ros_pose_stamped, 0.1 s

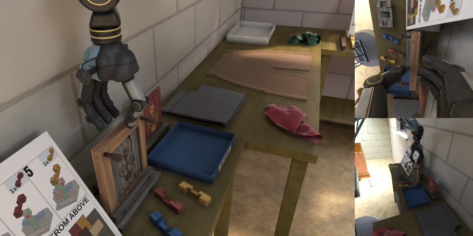R 722 60 252, 0 0 -100, 99 -13 -1, 35, tips 0 -30 175, 30 28 178, 0 28 178, -30 28 178. Camera 437 589 603, 22 -82 -52, -97 -25 -1
pose: {position: {x: 0.7221, y: 0.0601, z: 0.2520}, orientation: {x: -0.753, y: -0.658, z: 0.001, w: 0.003}}
gripper: {position: 0.0349}
thumb: {thumb_x: 0.0000, thumb_y: -0.0300, thumb_z: 0.1755}
index: {index_x: 0.0303, index_y: 0.0282, index_z: 0.1785}
middle: {middle_x: 0.0000, middle_y: 0.0282, middle_z: 0.1778}
ring: {ring_x: -0.0303, ring_y: 0.0278, ring_z: 0.1780}

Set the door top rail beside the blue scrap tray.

pose: {position: {x: 0.7222, y: 0.0602, z: 0.2359}, orientation: {x: -0.753, y: -0.657, z: 0.001, w: 0.003}}
gripper: {position: 0.0351}
thumb: {thumb_x: 0.0000, thumb_y: -0.0302, thumb_z: 0.1756}
index: {index_x: 0.0303, index_y: 0.0281, index_z: 0.1785}
middle: {middle_x: 0.0000, middle_y: 0.0282, middle_z: 0.1786}
ring: {ring_x: -0.0303, ring_y: 0.0276, ring_z: 0.1785}
